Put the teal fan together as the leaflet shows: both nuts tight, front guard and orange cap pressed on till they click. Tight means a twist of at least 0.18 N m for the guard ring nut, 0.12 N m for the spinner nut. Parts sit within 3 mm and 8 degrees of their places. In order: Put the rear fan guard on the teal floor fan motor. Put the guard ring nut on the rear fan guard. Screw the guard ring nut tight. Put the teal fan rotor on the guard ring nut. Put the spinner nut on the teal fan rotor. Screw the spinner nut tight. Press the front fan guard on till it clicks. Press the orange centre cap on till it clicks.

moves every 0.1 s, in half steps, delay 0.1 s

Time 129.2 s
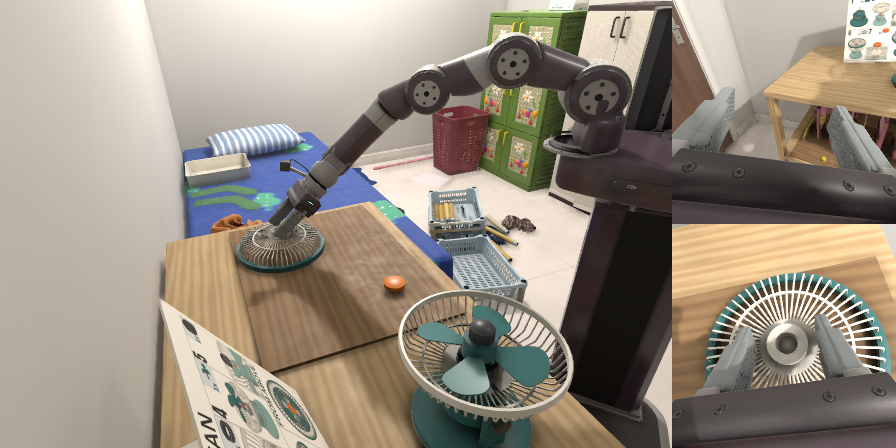C528 R455625475430567476468500595060e548542473 L673595341433508426431530566094e736536350

R502498500500500500460
R502498500500500500490
R502498500500500500490
R502498500500500500490
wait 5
R502498499
hold
hold
R503474495
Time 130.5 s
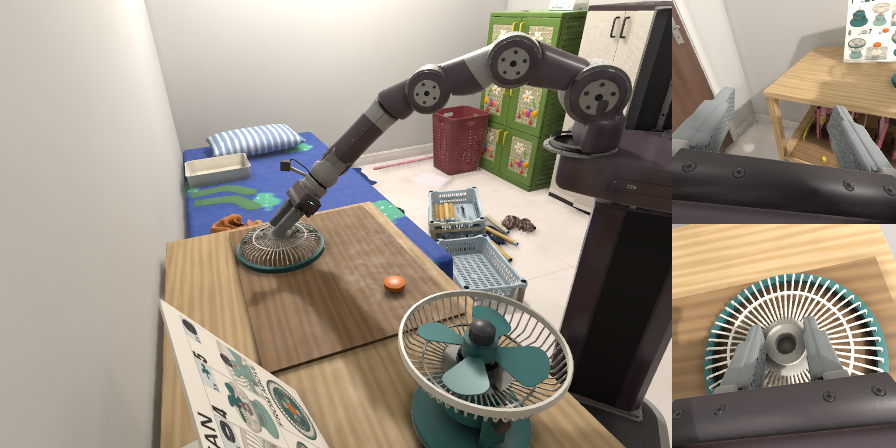C528 R455625475430567477468500595039e548542473 L673595341433508426431530566094e736536350

R506448491500496500500
R510422476500490500500
R518410457500482500500
R524408440500478500500
R529414431500476500500
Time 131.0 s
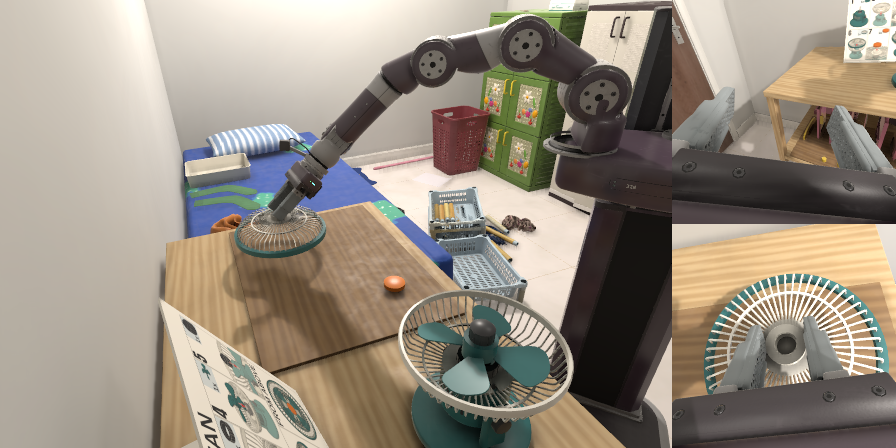C528 R458609468432567471460499592039e549528471 L673595341433508426431530566094e736537350

R535424422498476500500
R539434415498476500500
R543440412500476500500
R546446408500476500500
R551452407498476500500
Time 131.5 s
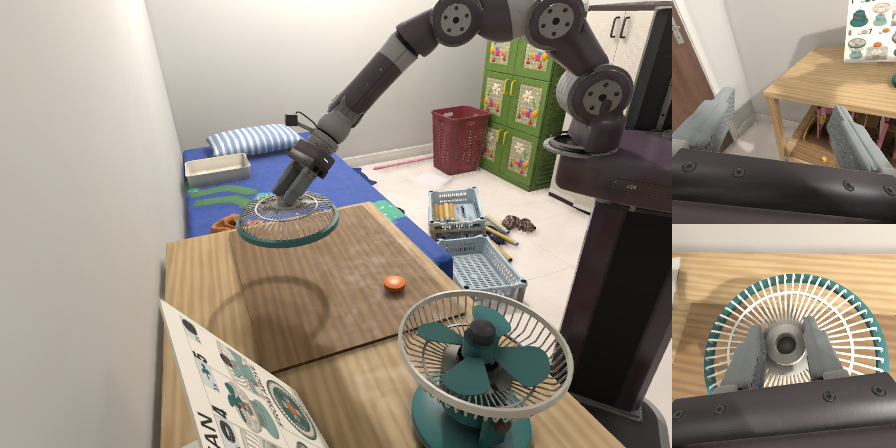C528 R468591446439567458442499581039e556509463 L673595341433508426431530566094e736537350

R553456408499476498500
R556462409500474498500
R559466407500474500500
R561470406498476500500
R565474408498476500500
